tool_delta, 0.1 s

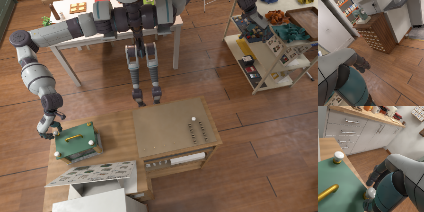R -683 1024 441, -1 100 3, -77 1 -64, 34, tips 22 31 153, 33 85 155, 9 85 155. L 573 801 979, 1 100 0, -96 1 27, 119, tips 22 14 152, 30 -130 154, 6 -130 154. Base. Camera 1210, -3 86 52, 100 4 0

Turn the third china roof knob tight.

R499500499499502451499t500500500i500500500m500499500 L500500500500500500500 B500500500
